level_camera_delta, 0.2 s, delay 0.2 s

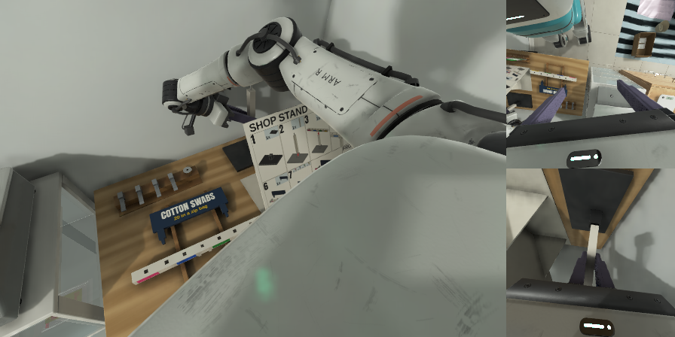R -8 433 584, 72 57 40, -49 0 87, 19. L -307 112 -21, 0 100 0, -70 0 -72, 128. Base. Head -46 50. Camera 574, 0 76 65, 100 0 0

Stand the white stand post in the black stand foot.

R501512500500500500482 L500500500 B500500500
